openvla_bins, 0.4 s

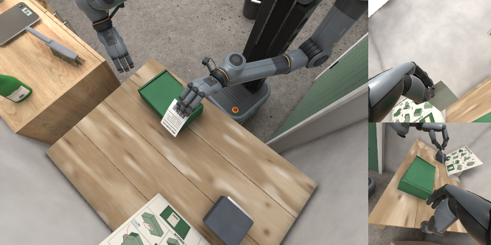R -233 -249 750, -2 25 97, 45 87 -21, 44, tips 16 17 123, 26 77 125, 6 77 124, -15 77 121. L -6 -48 605, -59 73 34, 41 -9 91, 0, tips 17 -40 123, 24 -53 124, 6 -54 124, -13 -51 120. Base. Camera 754, -2 -34 -94

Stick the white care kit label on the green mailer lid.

128 128 128 128 128 128 116 128 128 128 128 128 128 128 128 128 128 128 128 102 72 150 129 131 130 0 128 128 128 128 128 128 128 128 128 128 128 128 128 128 128
